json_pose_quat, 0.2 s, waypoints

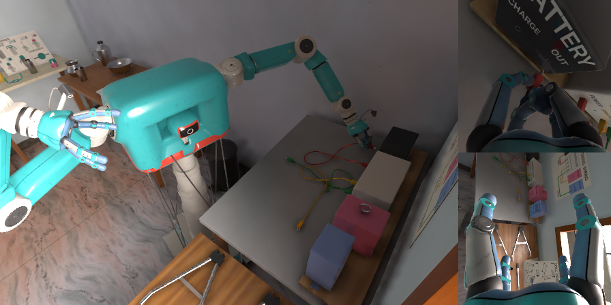R 339 -260 501, 38 76 -53, 92 -37 12, 126, tips 0 -73 123, 72 0 123, 0 72 123, -72 0 123. L 474 673 56, 67 17 -72, 70 19 69, 0, tips 0 -16 97, 10 0 120, 0 15 74, -12 0 121. Base. Camera 884 -272 834, -65 38 -65, 57 81 -10
{"right": {"position": [0.339, -0.260, 0.501], "rotation": [0.226, -0.708, -0.512, -0.430], "gripper": 0.126, "thumb": [0.000, -0.073, 0.123], "index": [0.072, 0.000, 0.123], "middle": [0.000, 0.072, 0.123], "ring": [-0.072, 0.000, 0.123]}, "left": {"position": [0.474, 0.673, 0.056], "rotation": [0.229, 0.565, 0.737, 0.292], "gripper": 0.000, "thumb": [0.000, -0.016, 0.097], "index": [0.010, 0.000, 0.120], "middle": [0.000, 0.015, 0.074], "ring": [-0.012, 0.000, 0.121]}, "base": [0.000, 0.000, 0.000]}

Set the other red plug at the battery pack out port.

{"right": {"position": [0.338, -0.260, 0.501], "rotation": [0.226, -0.708, -0.513, -0.429]}, "left": {"position": [0.483, 0.676, 0.056], "rotation": [0.228, 0.565, 0.737, 0.292], "thumb": [0.000, -0.024, 0.085], "index": [-0.006, 0.000, 0.109], "middle": [0.000, 0.017, 0.079], "ring": [0.005, 0.000, 0.110]}, "base": [-0.001, 0.000, 0.000]}
